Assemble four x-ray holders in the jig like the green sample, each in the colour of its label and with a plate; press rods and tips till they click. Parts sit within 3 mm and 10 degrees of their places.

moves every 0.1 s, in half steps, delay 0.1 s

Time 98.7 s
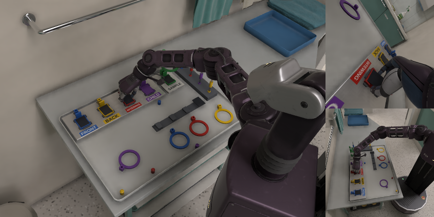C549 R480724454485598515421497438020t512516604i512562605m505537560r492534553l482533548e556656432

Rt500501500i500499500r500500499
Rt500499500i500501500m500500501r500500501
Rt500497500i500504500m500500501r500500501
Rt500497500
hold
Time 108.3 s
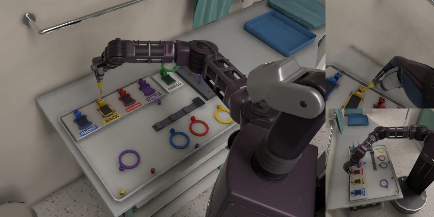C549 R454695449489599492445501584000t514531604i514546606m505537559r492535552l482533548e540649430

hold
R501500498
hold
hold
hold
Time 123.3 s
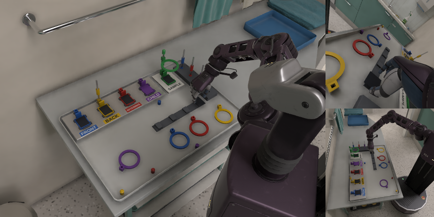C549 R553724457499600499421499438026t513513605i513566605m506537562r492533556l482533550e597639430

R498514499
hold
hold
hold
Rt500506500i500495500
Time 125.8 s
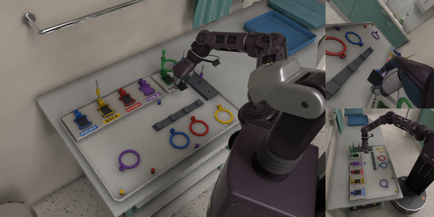C549 R530709462495600507421500438020t513517604i512562605m506537559r492534553l482533548e593640432

R397468521511500509500e438512516
R400490521511500509500
R411518520509500508500
R429554514509500505500
R452572507
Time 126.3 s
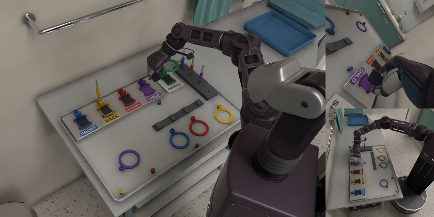C549 R505707469488598514421500438020t513517604i512562605m506537559r492534553l482533548e575644435

R473574504503502503500
R489562501503502503500
R498542499
R503522497
hold
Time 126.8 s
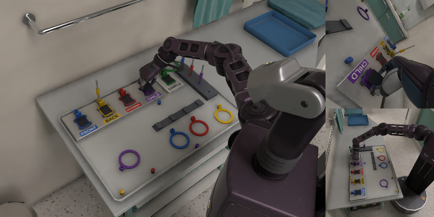C549 R499722470487598517421500439020t513517604i512562605m506537559r492534553l482533548e563653434

hold
R500498497
hold
R498498499503500497500
R498500499508500494500
R498502499509498495500
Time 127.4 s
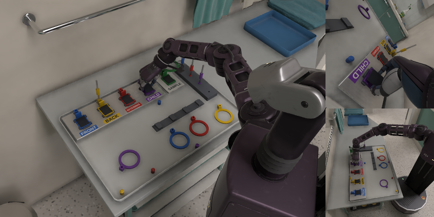C549 R499723470488598518421502439020t513517604i512562605m506537559r492534553l482533548e563654434

R501504498
R501504498501500498500
hold
R499502494
R501500493
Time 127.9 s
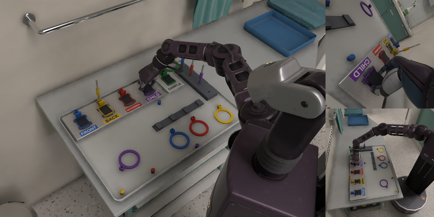C549 R499724470490597521421506438020t513517604i512562605m506537559r492534553l482533548e563654434

R501500493
R499498494500500503500
R501500496495500506500
R504500498491500511500
R503500500491500511500
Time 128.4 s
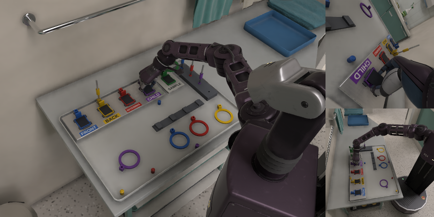C549 R499724469487597519421502438020t513517604i512562605m506537559r492534553l482533548e564654434

Rt499504500i501496500
hold
hold
hold
hold
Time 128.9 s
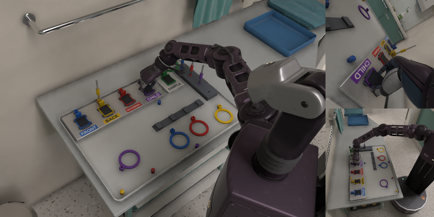C549 R500724469484597516421497438020t512517605i513562605m506537559r492534553l482533548e564656433

hold
R503498497
hold
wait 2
Rt500502500i500498500
Rt500499500i500499500
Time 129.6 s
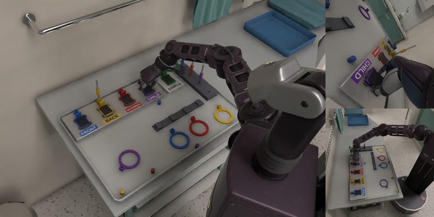C549 R500724469484597516421497438020t512517605i513562605m506537559r492534553l482533548e564655434

Rt500498500i500502500
Rt500496500i500504500
Rt500496500i500504500
Ri500502500m500500501r500500501l500500501
Rt501498500m500500502
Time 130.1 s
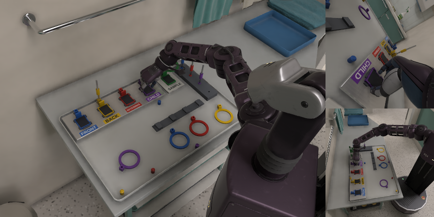C549 R500724469484597516421497438025t511514605i512566605m506537559r492534553l482533548e564655434

Rr500500502
Rm500500502l501500501
hold
Rr500499501l501500501
Rl500500501
hold
R501494498t500511500i500489500
R501484498t500504500i500497500m500500499r500500499
R501468498t500504500i500496500m500500501r500501500
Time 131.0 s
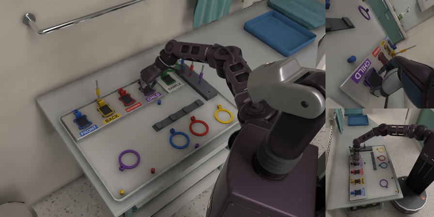C549 R500724469484597516421497438020t512516605i512562606m506536562r492533556l482533550e564655434

R503452497501504498500t500503500i500497500
R511438499501510496500t501504499i501494499m499500500r500500499l500500499
R523426504499520494500t500505500i500495500r499500500l501500500
R536426507497530495500t500504499i500496499m500500499
R546434510492538494500m500500499r500500499l500500499
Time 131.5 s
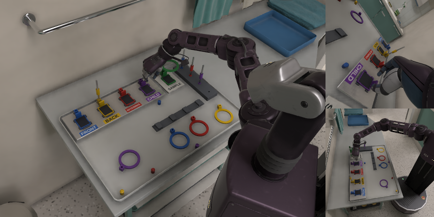C549 R503709470488598518415500447012t513521605i513556605m505536562r492534555l482533550e572648435

R555450512488546495500m500500501r501500500l500500501
R558468514488548495500t500502500i500498500m500500499r500500499l500500499
R559480513488550498500t500501500i500500501m500500501r500500501l500500501
R559486513488550498500i500499500m500500499r500500499l500500499
R561488514487550500500t500499500i500501500m500500501r500500501l500500501
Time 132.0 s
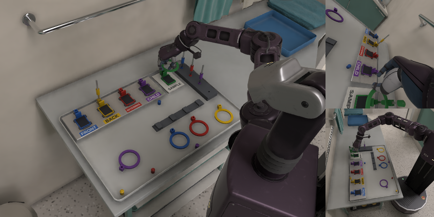C549 R519699474498599511401500487008t513524604i513555605m505536561r492534555l482533550e589640433

R561488514487550500500
R561488514489550501500e549486481
R561486514489550501500e548490480
R561486514489550504500
R561488514488550505500
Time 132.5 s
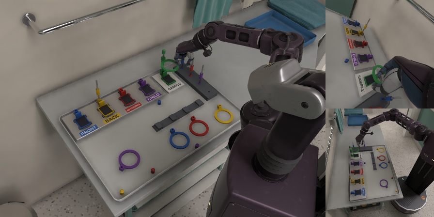C549 R535696478500600500405500532010t513523604i513555605m505536562r492534555l482533550e602636428

R562490513488550505500
R562490513491550505500
R558494512492548506500
R552500512492544506500
R538506508493532505500
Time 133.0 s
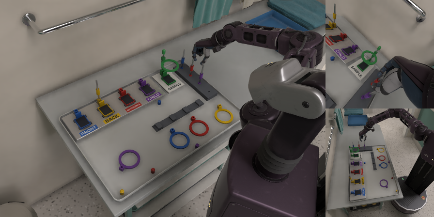C549 R550694481493600493426500567010t513523604i513555605m505536562r492534555l482533550e612630422

R523510504497520503500
R510508500499510502500
hold
hold
hold
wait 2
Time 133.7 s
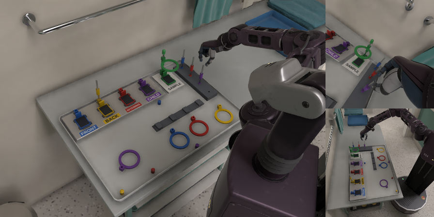C549 R556696483489599491439500579010t513523604i513555605m505536562r492534555l482533550e614628420

R496500499
hold
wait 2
R500508497501500498500
R500518497
R500530497
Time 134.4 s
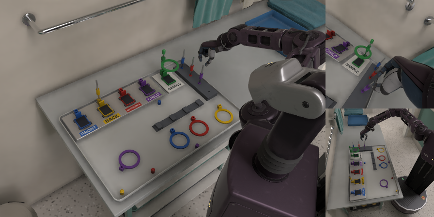C549 R555697483489599491438500579010t513523604i513555605m505536562r492534555l482533550e614628420

R500540497
R500542497
R498538499
R498526499
R498516496
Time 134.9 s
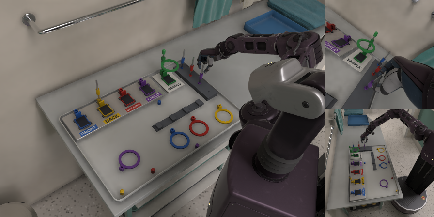C549 R556706483489599491438500579010t513523604i513555605m505536562r492534555l482533550e611631422

hold
hold
hold
Rt500504500i500497500
hold
Ri500497500
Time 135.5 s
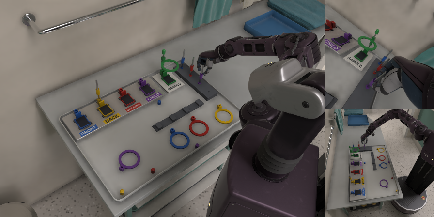C549 R556709482489599491438500579008t513525604i513554605m505536562r492534555l482533550e611632423

Rt500503500i500496500
Rt500503500
Rt500503500i500496500
Rt500503500i501496500
Rt500503500i501496500
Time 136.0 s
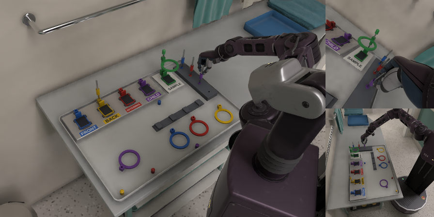C549 R556709482489599492438500579001t513529604i513549605m505536562r492534555l482533550e611632423

Rt500503500i501496500
Rt500498500i500496500
Rt500501499i500498499
Rt500502499m500500499r500500499l500500499
Rt500505499i500499499m500500498r500500498l500500498
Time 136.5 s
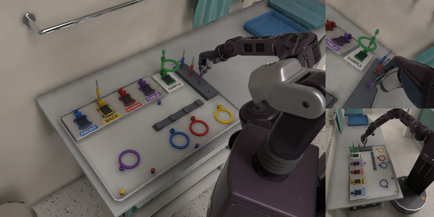C549 R556709482489599492438500579000t513530604i514545605m505536562r492534555l482533550e611632423

hold
Ri500498500m500500498r500500498
Rt500502500l501500499
Ri500496499
R498494499
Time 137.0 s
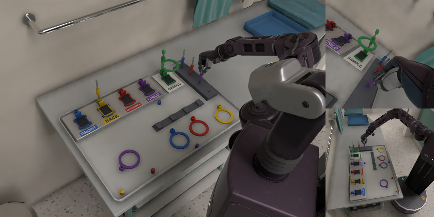C549 R556709482489599492438500579000t512531604i514546606m505536560r492534553l482533548e611632423

R498484499
R497466497t501504499
R494446498
R480432496
R457428495
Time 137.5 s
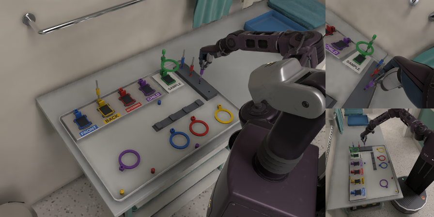C549 R555700483489599492439500579000t513531605i514546605m505536559r492534553l482533548e612629421

R431430495
R407434493
R391444493
R383458494
R379476493
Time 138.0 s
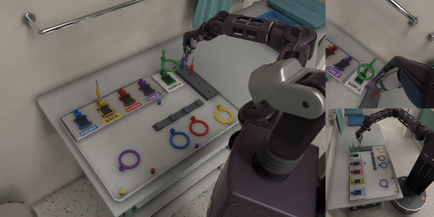C549 R534684481490599491438500579000t513531605i514546605m505536559r492534553l482533548e607628425

R377496491
R377516491
R380536494502502501500
R393548494502504501500e407542519
R412556497502506501500e421538507
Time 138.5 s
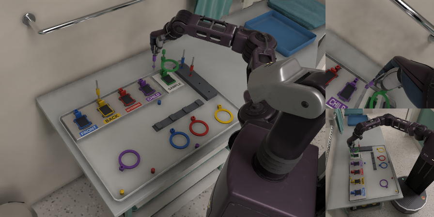C549 R502687480489599491439501579000t513531605i514546605m505536559r492534553l482533548e584641434

R440546500502506501500e441530503
R470538499
R488522498502502501500
hold
hold
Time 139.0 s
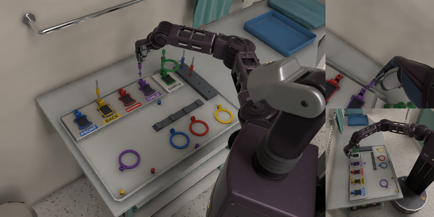C549 R491697480488599492442500582000t513531605i514546605m505536559r492534553l482533548e571648435

hold
hold
hold
R504498498
hold
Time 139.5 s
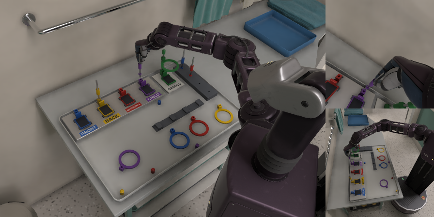C549 R491697480488599492442500582000t513531605i514546605m505536559r492534553l482533548e571648435

hold
hold
R499500494501502498500
R502504491
R502508491
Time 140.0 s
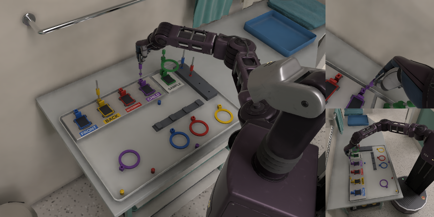C549 R491697480489599492443500582000t513531605i514546605m505536559r492534553l482533548e571648435

R502508494
hold
R500500497
hold
hold
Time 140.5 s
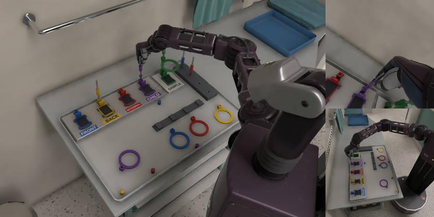C549 R492699479489599492443500582000t513531605i514546605m505536559r492534553l482533548e571648435

hold
R501498498
R501500498
hold
R501500498
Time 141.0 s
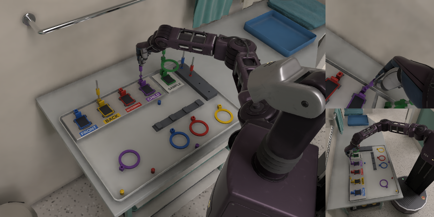C549 R492699479489599492443500582000t513531605i514546605m505536559r492534553l482533548e572648435

hold
R501502498
R501506498
R501508498
R500506497
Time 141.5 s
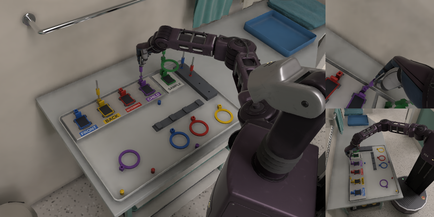C549 R492700480489599492443500582000t513531605i514546605m505536559r492534553l482533548e572648435

hold
R500500497
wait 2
R501502496
R501506496t499503499
R501512496
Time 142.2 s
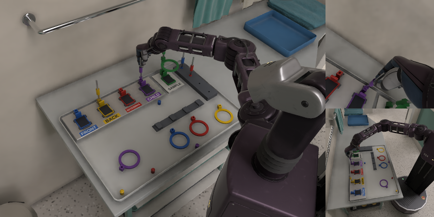C549 R492701479489599492443500582000t513531605i514546605m505536559r492534553l482533548e571649435

R501516496499502502500
R501518496
R500518497500500500500
R500520497
R500526497
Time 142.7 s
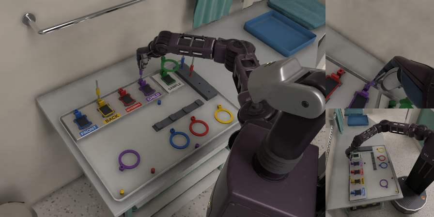C549 R492705479488599492444500583000t511531604i514545605m505536559r492534553l482533548e571650435

R501530498t501503499i500499500
R501532498i500498499
R501532498
hold
hold
R500526497
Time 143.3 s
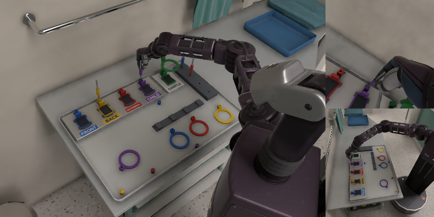C549 R492705479487599493443498582000t512531604i514545605m505536559r492534553l482533548e571651435

R500520497
R501512498
R501502498
R500498497
R500494497
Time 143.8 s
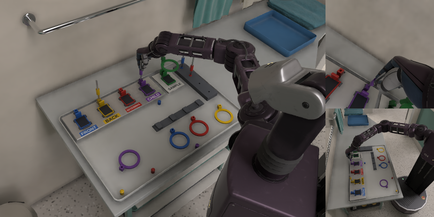C549 R492705479488599492443500582000t512531604i514546605m505536559r492534553l482533548e571650435

hold
R500494497
hold
hold
hold
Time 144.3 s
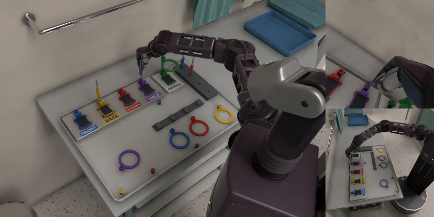C549 R492704479489599492443500582000t512531604i514546605m505536559r492534553l482533548e571650435

R500502497
R500504497
R500504497
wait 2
Rt500501500i500499500
Rt500499500i500499500
Rt500498500i500502500
Rt500496500i499505500
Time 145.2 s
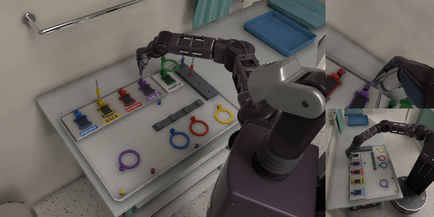C549 R492705479488599492443500582000t511530604i514546605m505536559r492534553l482533548e571650435

Rt500492500i499509500m500500501r500500501l500500501
Rt501493500i499511500m500500502r500500502
Rt501496500i499508500
Ri500503500m500500502l500500501
Rr500500501l500500501
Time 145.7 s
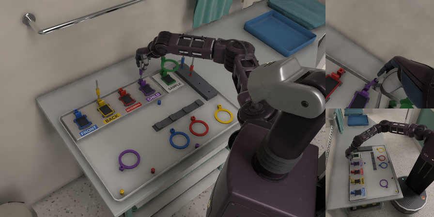C549 R492705479489599492443500582010t512523604i513556605m505536561r492534554l482533549e571650435

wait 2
R501488498
R501476498
R500456497
R501442498
R510438503
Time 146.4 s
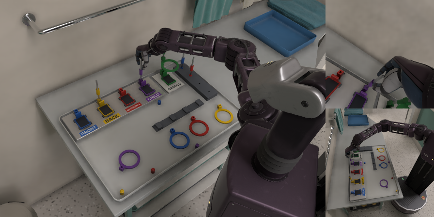C549 R492700479488599492443500582010t512523604i513556605m505536562r492534555l482533550e572649435

R525446513
R551462529500498500500
R577478545500496500500
R596490556500496500500
R604498560500496500500
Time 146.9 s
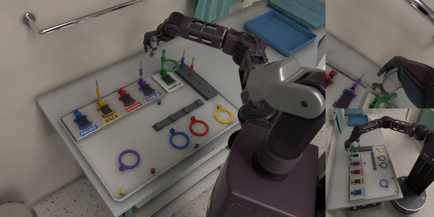C549 R502689485489599492442500582010t512523604i513556605m505536562r492534555l482533550e579644435

R605506561500496500500
R604512560500496500500
R595522555501496498500
R580530548
R554528532
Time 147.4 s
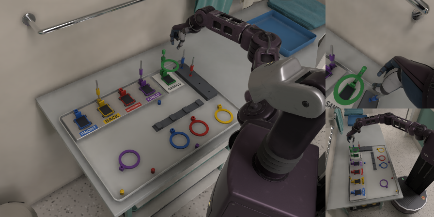C549 R527691500488599491439500580010t512523604i513556605m505536562r492534555l482533550e588640433

R528522516
R510512503
hold
hold
hold
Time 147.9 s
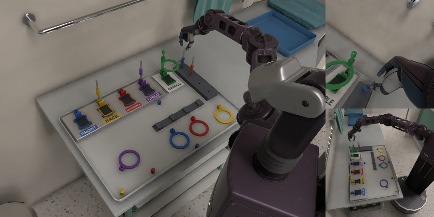C549 R537696506489599492439500579010t512523604i513556605m505536562r492534555l482533550e586642433

hold
hold
R497498497500498500500
R495498496
hold
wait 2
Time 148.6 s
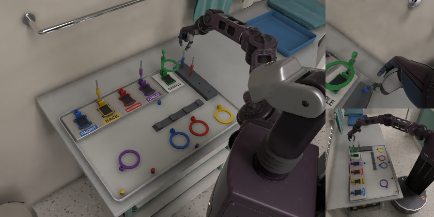C549 R536696506489599491438500579010t512523604i513556605m505536562r492534555l482533550e586642434

R503504497
R505512497500502500500
R505528497
R503540497
R501544498
R498542499
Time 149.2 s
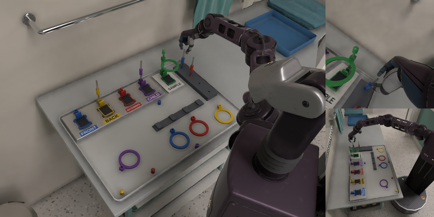C549 R538702506489599491439500579010t512523604i513556605m505536562r492534555l482533550e585644433

R498530499
R500516497
R498506496
hold
R500498497
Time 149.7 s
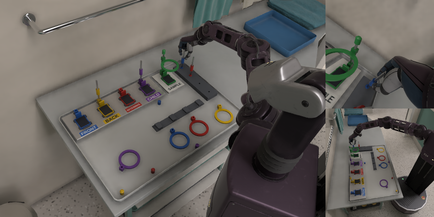C549 R537709506489599491439500579010t512523604i513556605m505536562r492534555l482533550e583647434

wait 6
Rt500504500i500497500
hold
Rt500504500i500497500
R500498497t500504500i500496500
Rt500504500
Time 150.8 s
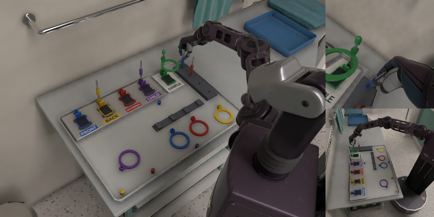C549 R537709506489599491439500579005t512527604i513554605m505536562r492534555l482533550e583647434

Ri500496500
Rt500504500i500496500
Rt500504500i500496500
Rt500504500i500496500
Rt500504500i500495500
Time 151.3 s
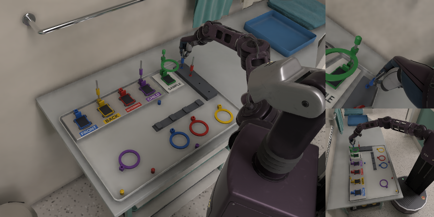C549 R538709506489599491439500579000t513532604i513548605m505536562r492534555l482533550e583647434

Rt500502499i500497499
R500498497m500500498r500500499l500500499
Rr500500498
Ri500499499m500500498l500500498
Rt501503499m500500498
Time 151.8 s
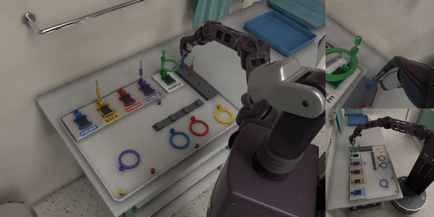C549 R538709506489599491439500579000t512532604i513547605m505536561r492534554l482533549e583647434

hold
hold
R500484497
R500470497
R500450497
